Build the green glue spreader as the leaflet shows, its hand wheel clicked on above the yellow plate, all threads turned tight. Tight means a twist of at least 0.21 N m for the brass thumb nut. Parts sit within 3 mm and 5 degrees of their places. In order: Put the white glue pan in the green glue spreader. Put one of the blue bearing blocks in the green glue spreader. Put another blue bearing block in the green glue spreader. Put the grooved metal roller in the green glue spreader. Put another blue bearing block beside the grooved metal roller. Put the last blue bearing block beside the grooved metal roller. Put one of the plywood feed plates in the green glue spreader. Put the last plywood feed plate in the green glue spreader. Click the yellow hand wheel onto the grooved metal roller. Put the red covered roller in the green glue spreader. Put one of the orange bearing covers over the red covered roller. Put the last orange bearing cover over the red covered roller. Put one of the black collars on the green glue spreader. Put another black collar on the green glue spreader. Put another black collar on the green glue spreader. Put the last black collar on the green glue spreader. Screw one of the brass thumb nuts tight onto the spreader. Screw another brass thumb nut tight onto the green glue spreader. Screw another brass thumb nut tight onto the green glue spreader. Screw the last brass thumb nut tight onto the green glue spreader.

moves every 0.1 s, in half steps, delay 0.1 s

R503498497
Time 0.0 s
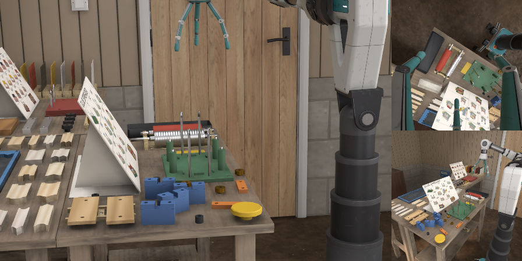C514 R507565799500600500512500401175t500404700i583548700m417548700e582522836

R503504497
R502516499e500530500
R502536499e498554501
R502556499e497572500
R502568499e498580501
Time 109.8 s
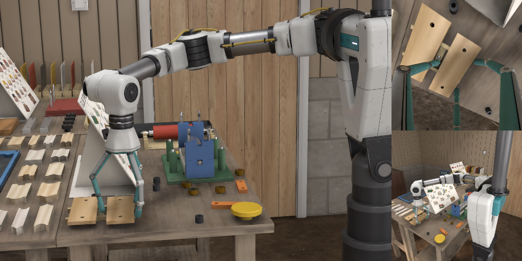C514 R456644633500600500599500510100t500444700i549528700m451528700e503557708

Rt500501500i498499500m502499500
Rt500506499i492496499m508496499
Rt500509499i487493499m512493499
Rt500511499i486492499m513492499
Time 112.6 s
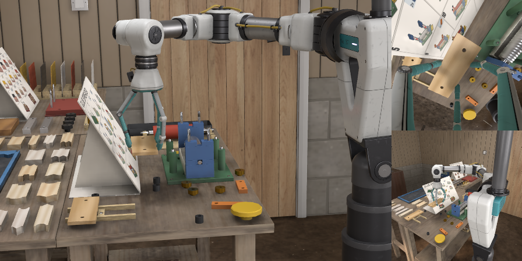C514 R472615683499600500599501511079t500449699i538523699m464523699e527544750

R548498642
R548498642
R549498641
R548498639
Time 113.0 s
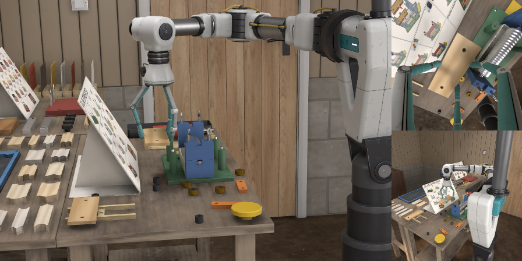C514 R478615703499600500599501511079t500449699i538523699m464523699e544545763

R547506635
R542516623
R531534590
R519548552
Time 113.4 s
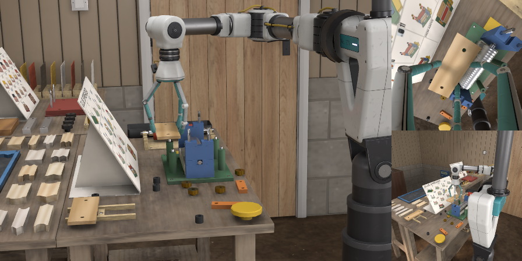C514 R485617723499600500599501511079t500449699i538523699m464523699e560546771

R509548519
R504540505
R502524499
hold
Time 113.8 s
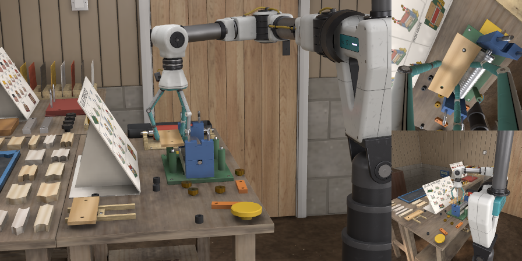C514 R485625725500600500599500511079t500449699i538523699m464523699e562547772

hold
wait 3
R506498498
R506500498
R506504498
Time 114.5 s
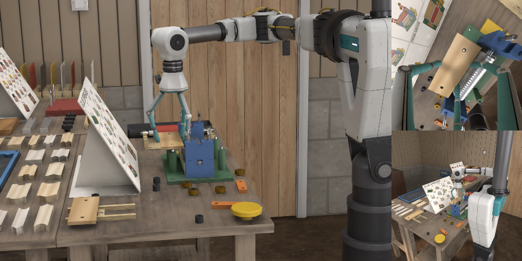C514 R486625725500600500599500511079t500449699i538523699m464523699e562547772

R505508496
R503510497e505496503
R503510497e504496502
R502508499e504496502
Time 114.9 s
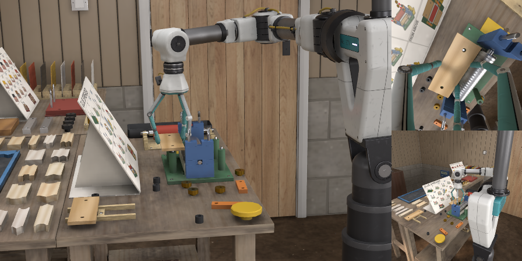C514 R486627725500600500599500511079t500449699i538523699m464523699e562547772

R503508497
R502510499
R502510499
hold
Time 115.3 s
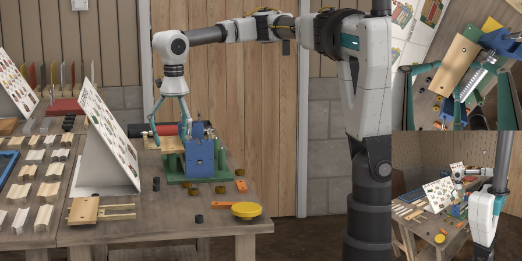C514 R486629725500600500599500511079t500449699i538523699m464523699e562547772

Ri498491500
R502496499
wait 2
Ri490493498m508493499
hold
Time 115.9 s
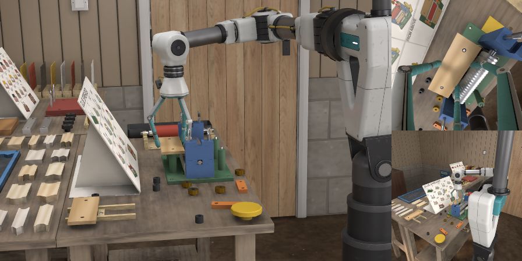C514 R486629725500600500599500511079t500449699i538523700m464523699e562547772

R503498497
Rt500510499i496493499m504494499
Rt500503500i501498500m500498500
Rt500499500i503500500m497500500
Rt500499500i504500500m497501500
Rt500498500i504501500m496501500
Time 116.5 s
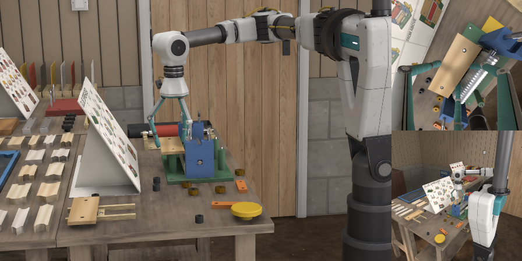C514 R486629725500600500599500511078t500448699i534525699m466525699e562547772

Rt500498500i504501500m496501500
Rt500495500i508503501m493503500
Rt500492500i512504501m488504500
Rt500495500
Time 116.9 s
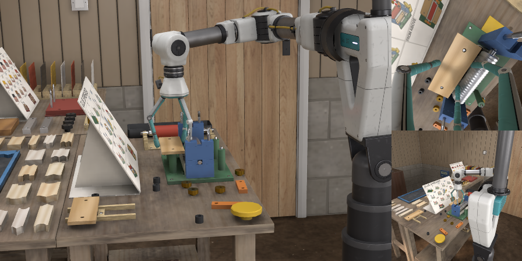C514 R486629725500600500599500511090t500444699i542527699m459527699e562547772

Rt500499500i505501500
R502492499t500501500i503501500m496501500
R502472499
R503446497
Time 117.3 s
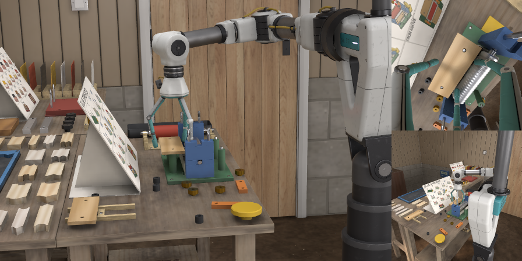C514 R486629725500600500599500511104t500441699i550530700m450529699e562547772

R502410496i501500500
R501386486498502501500
R496388456
R488406420
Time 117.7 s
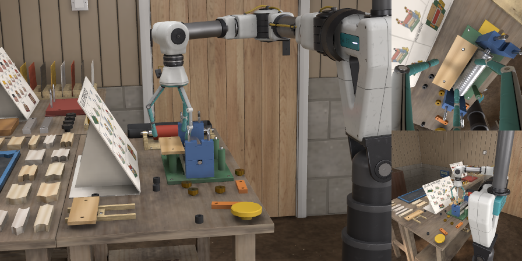C514 R486616724499600500599501510105t500441699i551530700m449530699e561545772

R482440385
R477468365e401488451
R475486357502500499500
R475494354
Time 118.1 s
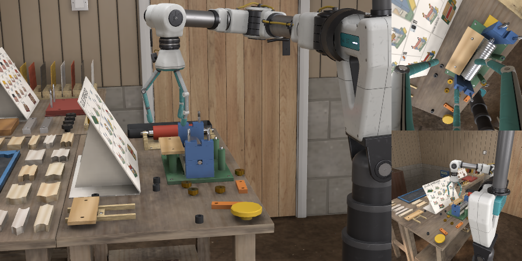C514 R482607705499600500599501510105t500441699i551530700m449530699e547543765

R475496351
R475498351
R475498351
R475498351
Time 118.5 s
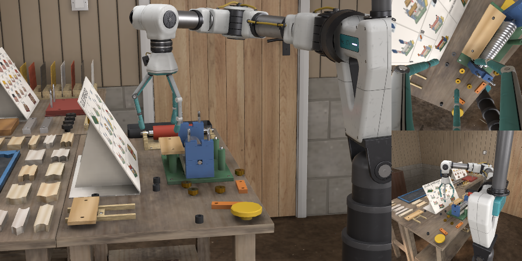C514 R478607685500600500599500510105t500441699i551530700m449530699e531542753

R475498351
R475498351e416494398
R471500352e420494392
R467506356498502501500e426494386
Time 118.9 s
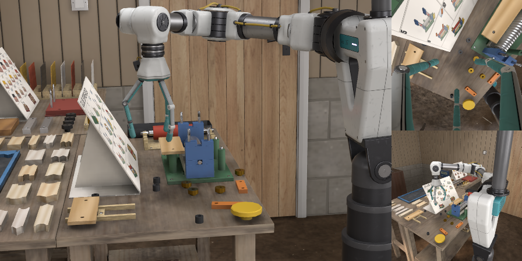C514 R474607663500600500599500510105t500441699i551530700m449530699e516541737

R450518365
R435534378
R417552403
R404566427
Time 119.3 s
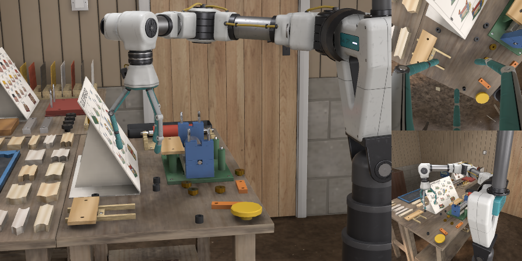C514 R465610642500600500600500509105t500441699i551530700m449530699e506542719

R392576454
R387582472498500501500
R386586483
R393584488
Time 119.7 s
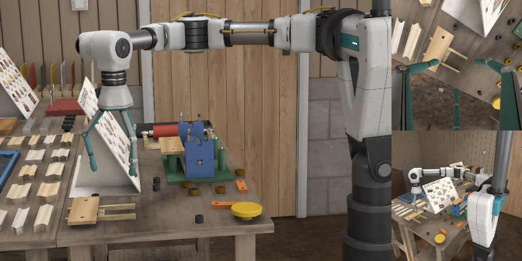C514 R449622634501600500600499509105t500441699i551530700m449530699e501548705

R413574492
R438564493
R465548496
R486538499
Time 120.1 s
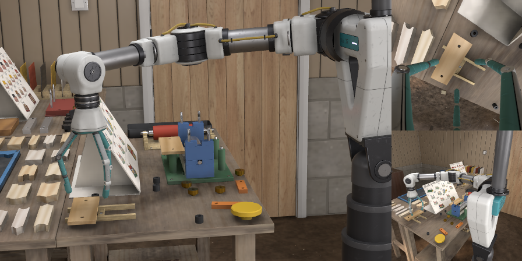C514 R435634633501600499600499509105t500441699i551530700m449530699e499554694

R494522500
R500510500
hold
hold
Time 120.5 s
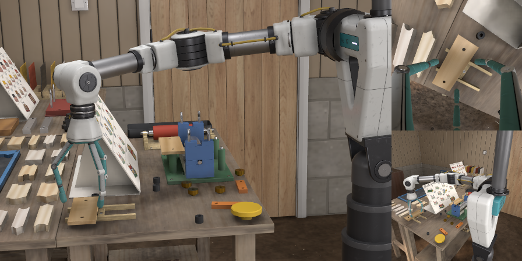C514 R434638633500600499600500509105t500441699i551530700m449530699e500555694

hold
R502512499503502500500
R502526499
R503536497
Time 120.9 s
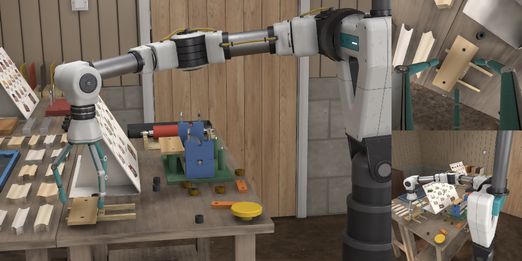C514 R434639633500600500600500509105t500441699i551530700m449530699e499556693

R504536499500502500500
R504524499
hold
hold
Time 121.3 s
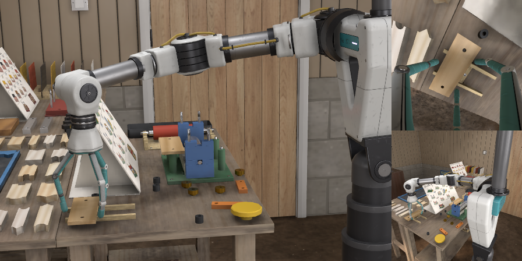C514 R434644633500600500600500508105t500441699i551530700m449530699e500558692

Rt500503500i498499500m503498500
R502498499t500509500i493496500m508495500
Rt500512500i490494500m511494500
Rt500501500i499499500m501499500
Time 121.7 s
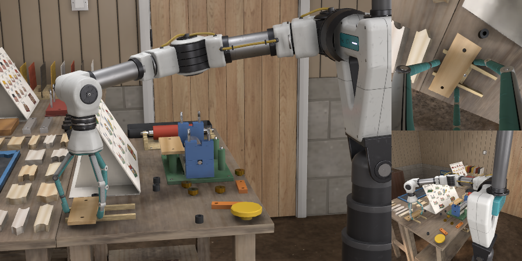C514 R434644633500600500600500508090t500449699i545526700m456526699e500559692

Rt500504500i495497500m506496500
Rt500509499i490493499m510493499
Rt500512499i487492499m514492499
Rt500513499i490492499m512492499
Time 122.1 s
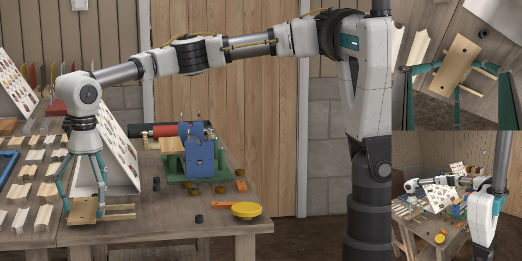C514 R434644633500600500600500508084t500451699i541525700m459525699e500559692

Rm513491499
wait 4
Ri490491498m512490498
R501498502
hold
hold
R503472500
R506446500
R524412503
